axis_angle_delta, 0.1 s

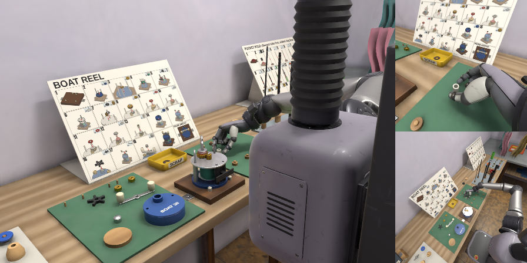R 487 -279 18, -5 68 -73, 100 8 1, 14, tips 13 21 105, 13 58 106, 5 36 62, -8 34 58. Base. Camera -158 409 429, 69 -64 -35, -69 -72 -5

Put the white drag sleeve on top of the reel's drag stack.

position: 0.1 0.1 0.7; rotation: -0.98 -0.12 0.13 11.8; gripper: 1.4; thumb: 0.1 0.0 0.0; index: 0.0 0.0 0.0; middle: 0.0 0.0 0.0; ring: 0.0 0.0 -0.2
base: 0.0 0.0 0.0
